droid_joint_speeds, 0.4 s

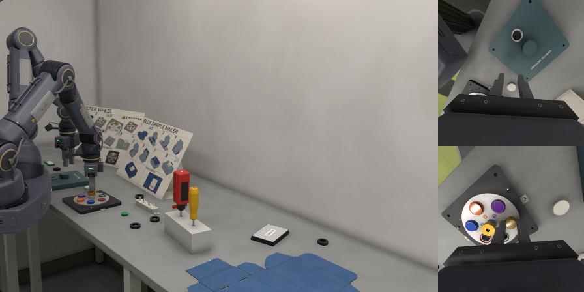R joints -58 66 -7 93 -9 38 62, 315 170 39, 0 0 -100, 0 100 0, 24. L joints 8 -1 -24 145 -37 30 -30, 211 320 112, 0 0 -100, 50 87 0, 30. Torso joints 587. Base. Camera 443 -1583 651, 21 95 -24, 98 -20 4

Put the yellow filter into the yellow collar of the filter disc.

[0.00, 0.02, 0.00, -0.01, 0.00, -0.02, 0.00, 0.84, 0.00, 0.00, 0.00, 0.00, 0.00, 0.00, 0.00, 0.73, 0.000, 0.000, 0.000, 0.000]
